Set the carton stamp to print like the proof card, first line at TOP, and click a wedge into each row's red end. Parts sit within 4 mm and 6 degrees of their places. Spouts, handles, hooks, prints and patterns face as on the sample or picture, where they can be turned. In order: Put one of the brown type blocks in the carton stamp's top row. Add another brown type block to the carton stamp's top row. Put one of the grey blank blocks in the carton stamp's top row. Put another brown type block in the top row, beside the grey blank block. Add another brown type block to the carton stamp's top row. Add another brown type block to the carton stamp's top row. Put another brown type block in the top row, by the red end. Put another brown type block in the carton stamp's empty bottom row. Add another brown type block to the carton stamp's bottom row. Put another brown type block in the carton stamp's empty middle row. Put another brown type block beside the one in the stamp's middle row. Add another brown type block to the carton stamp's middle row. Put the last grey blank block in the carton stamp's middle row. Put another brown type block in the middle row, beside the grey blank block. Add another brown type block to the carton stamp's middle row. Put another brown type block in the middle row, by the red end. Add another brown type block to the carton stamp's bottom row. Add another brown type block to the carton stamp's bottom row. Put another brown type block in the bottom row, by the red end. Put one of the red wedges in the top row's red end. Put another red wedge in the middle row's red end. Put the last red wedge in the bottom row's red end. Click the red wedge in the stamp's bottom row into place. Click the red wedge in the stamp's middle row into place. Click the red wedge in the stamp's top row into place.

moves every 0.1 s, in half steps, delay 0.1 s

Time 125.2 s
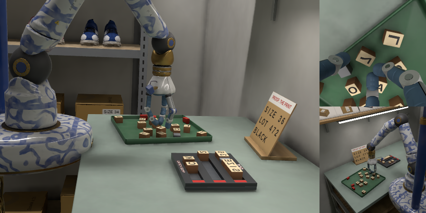C512 R502577557500600500438500578024t500457647i507505647m492504647e455461519

hold
hold
hold
R500516500
R501530498
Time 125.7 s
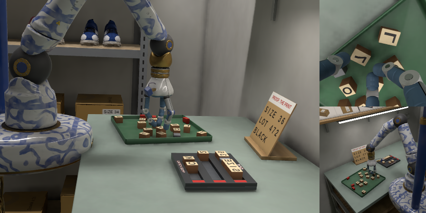C512 R501580558500600500438500578024t500457647i507505647m492504647e456462520

R500532500
R500528500
R498518499500502500500
hold
hold
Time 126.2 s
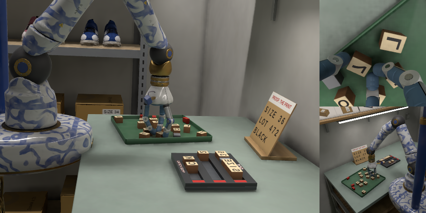C512 R501585558500600500438500579024t500457647i507505647m492504647e460464521

hold
Rt500508500
hold
hold
hold
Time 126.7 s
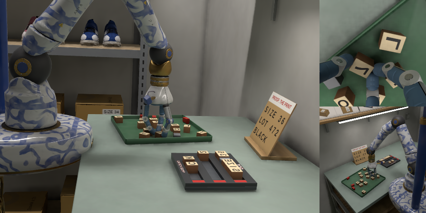C512 R501585558500600500438500579021t500462647i507505647m492504647e460464521

Rt500504499i499498499m501499499
Rt500506499m502499499
Rt500507499i498497498
Rt500508499i498496498m503498499
Rt500508498i497495497m503496498
Ri497494497m503495498
